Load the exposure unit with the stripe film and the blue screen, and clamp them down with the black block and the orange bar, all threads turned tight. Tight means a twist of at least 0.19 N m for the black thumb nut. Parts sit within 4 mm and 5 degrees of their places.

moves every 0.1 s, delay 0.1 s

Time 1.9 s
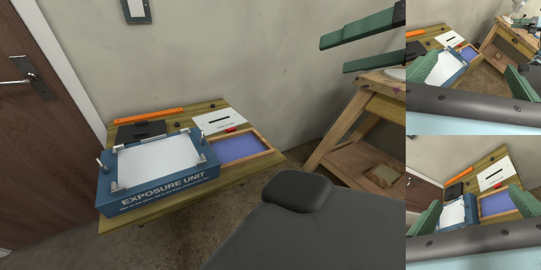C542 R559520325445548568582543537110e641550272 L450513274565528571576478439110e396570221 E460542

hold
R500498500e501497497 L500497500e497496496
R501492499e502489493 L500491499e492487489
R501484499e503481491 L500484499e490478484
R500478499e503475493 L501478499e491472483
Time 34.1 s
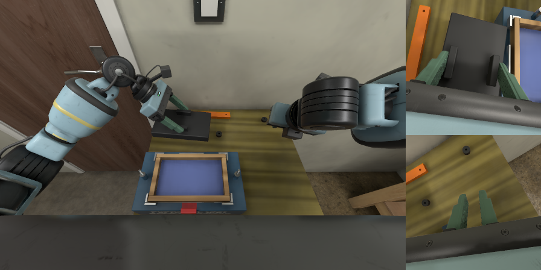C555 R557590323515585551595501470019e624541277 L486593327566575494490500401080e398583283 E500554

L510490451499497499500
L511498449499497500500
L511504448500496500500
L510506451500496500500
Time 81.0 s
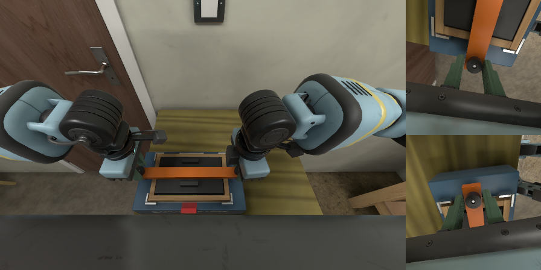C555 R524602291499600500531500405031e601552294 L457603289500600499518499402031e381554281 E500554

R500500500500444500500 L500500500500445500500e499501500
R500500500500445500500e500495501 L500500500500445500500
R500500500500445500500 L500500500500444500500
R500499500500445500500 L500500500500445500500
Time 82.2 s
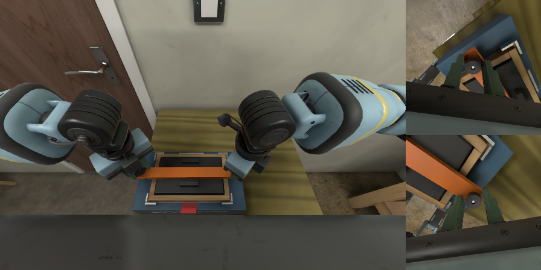C555 R524602291499600500553500585031e601549294 L457603289501600499564500577031e380557281 E500554

R500499500500485500500 L500500500500484500500
R500500500500492500500 L500500500500492500500
hold
hold
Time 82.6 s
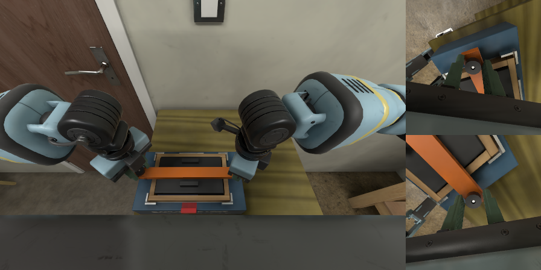C555 R523602291499600500544500590031e601549294 L457603289501600499556500583031e380557281 E500554

R500500500500500500469 L500500500500500500469
hold
hold
hold
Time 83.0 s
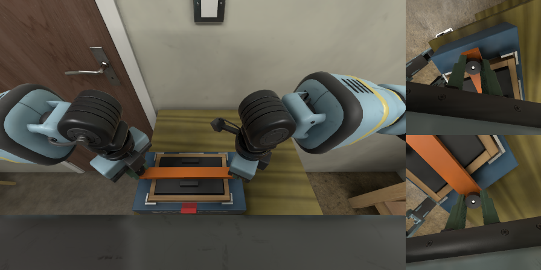C555 R524602291499600500544500590023e601549294 L457603289501600499556501583024e380557281 E500554

R500500500500504500500 L500500500500504500500
R500500500500523500500e500497501 L500500500500523500500
R500500500500544500500 L500500500500544500500e499495501
R500500500500553500500 L500500500500553500500
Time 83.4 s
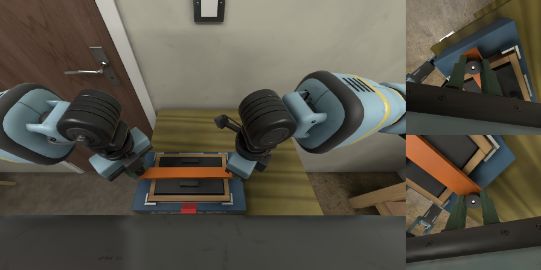C555 R523601291499600500578501563023e601548294 L457603289501600498586500552024e380556281 E500554

R500500500500555500500 L500500500500555500500
R500500500500555500500 L500500500500555500500
R500500500500556500500 L500500500500556500500e500496501
R500500500500556500500 L499500500500556500500
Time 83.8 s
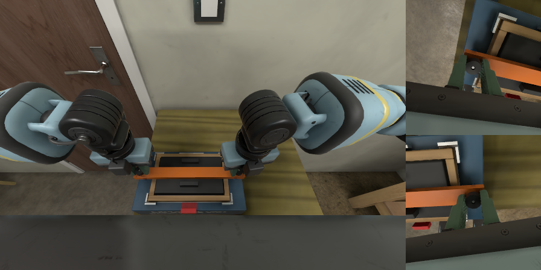C555 R523601291499600500599501486023e601550294 L457603289501600498596499472024e381555281 E500554

R500500500500555500500e500500500 L499500500500555500500
R500500500499555500500 L499499500500555500500
R500500500499555500500 L499499500500555500500
R500500500500556500500 L498499500500555500500e498496499
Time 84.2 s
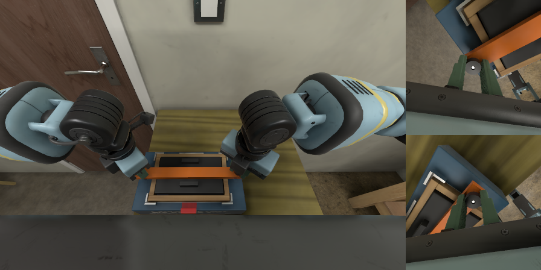C555 R523601291499600500565501424023e601551294 L458603289500600499554499416024e381555282 E500554

R500500500500555500500 L498499500500555500500
R500500500500555500500e500500500 L498499501500556500500
R500500500500555500500 L498499501500555500500
R500500500499555500500 L498499501500555500500
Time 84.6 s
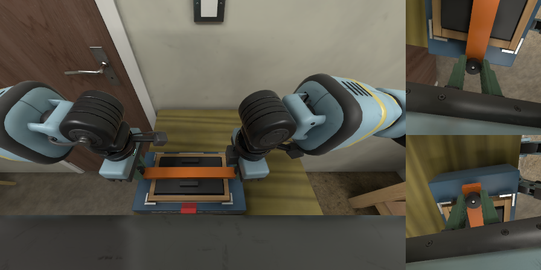C555 R523601291499600501478500402023e601552294 L458603289501600499465499406024e381554282 E500554

R500500500499555500500 L498499502500555500500e498495499
R500500500500555500500 L498499502500555500500
R500499500500556500500e500500500 L498499502500555500500
R500499500499556500500 L498499502500555500500
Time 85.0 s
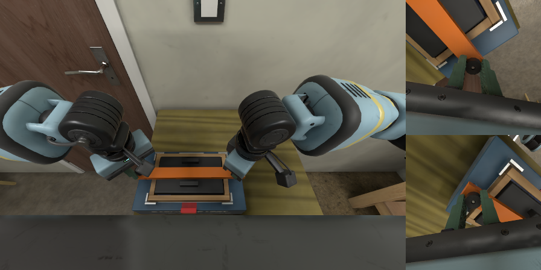C555 R523602291499600501413500450023e601553294 L457603288501600499407500462024e380553282 E500554

R500499500500555500500 L499499503501555500500
R500499500500555500500 L499499503501555500500e499495500
R500499500500554500500e500501500 L499499503501554500500
R500499500500549500500 L499499503501549500500
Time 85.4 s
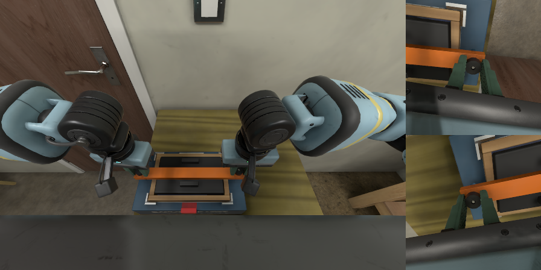C555 R524602291500600500402500518023e601555294 L457603288501600499405501532024e380551282 E500554

R500499500500543500500 L500499503501543500500
R500499500500536500500 L500499503501535500500
R500499500500530500500 L500499502501530500500
R500499500500525500500e501499500 L499499501500525500500
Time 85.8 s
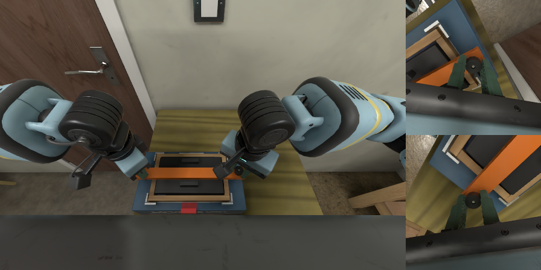C555 R523602291500600500428500569023e600556294 L458603289501600499439501579024e380551281 E500554

R500499500500520500500 L499499500500519500500
R500499500500512500500 L498499501500511500500
R500499500500506500500
hold
